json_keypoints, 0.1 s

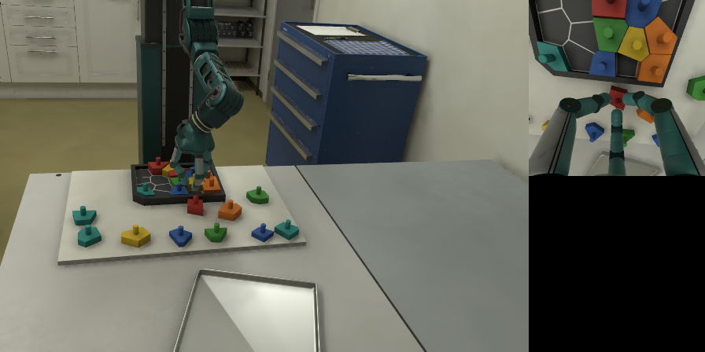R 390 -60 90, 0 0 -100, 50 87 0, 21, tips 0 -19 152, 16 9 152, -16 9 152. Base. Camera 1451 -353 691, -81 37 -46, 37 92 10
{"arm": {"points": [389.6, -59.9, 209.7, 379.3, -78.2, 89.8, 399.8, -42.7, 89.6], "thumb": [0.0, -19.0, 152.4], "index": [16.3, 9.4, 152.2], "middle": [-16.1, 9.3, 152.5]}, "base": [0.0, 0.0, 0.000]}

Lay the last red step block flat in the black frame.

{"arm": {"points": [409.6, -57.8, 205.6, 399.4, -75.8, 85.7, 420.1, -40.5, 85.6], "thumb": [0.0, -19.2, 152.5], "index": [16.6, 9.3, 152.1], "middle": [-16.2, 9.6, 152.6]}}
